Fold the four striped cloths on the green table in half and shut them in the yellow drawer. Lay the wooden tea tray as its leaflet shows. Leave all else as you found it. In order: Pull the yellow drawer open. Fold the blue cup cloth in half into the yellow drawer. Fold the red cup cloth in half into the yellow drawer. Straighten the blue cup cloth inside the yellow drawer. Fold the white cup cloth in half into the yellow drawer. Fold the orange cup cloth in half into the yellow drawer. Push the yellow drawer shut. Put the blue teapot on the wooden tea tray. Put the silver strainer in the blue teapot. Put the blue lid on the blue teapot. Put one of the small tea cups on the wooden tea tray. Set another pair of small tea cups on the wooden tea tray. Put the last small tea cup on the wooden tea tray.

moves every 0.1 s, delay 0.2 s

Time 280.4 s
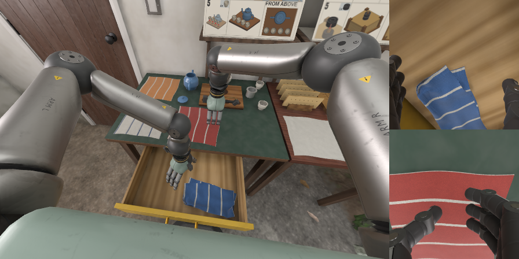C552 R524628370500600500486500401031t500475645i523523646m500523647r477523646e563532311 L486656313500600499568500573126t500574645i523427647m500427647r477427647e426546329

R501500499 L497479502500494500500t500490500i500511500m500510500r500510500
R502500499500501500500 L497479502500494500500t500492500i500511500m500511500r500511500
L497479503500493500500t500493500i500511500m500511500r500511500
R502500500 L496479504500493500500t500494500i500511500m500511500r500511500
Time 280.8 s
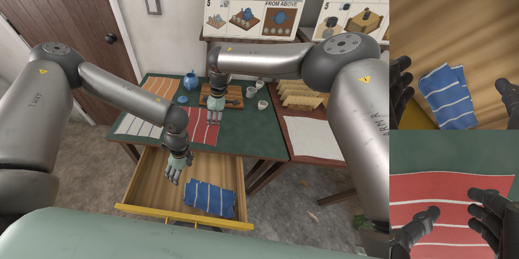C552 R524629371500600500486500401035t500472645i523526646m500526647r477526646e563532311 L485648314500600500562500578106t500563645i523439647m500439647r477439647e424541328

L496479505500493500500t500494500i500512500m500511500r500511500
L496481506500493501500t500493499i500512500m500511500r500511500
R501499499 L496483508500492501500t500492499i500512500m500511500r500511500e495487496
R502500499500501500500 L497485509501493500500t500491499i500511500m500512500r500511500
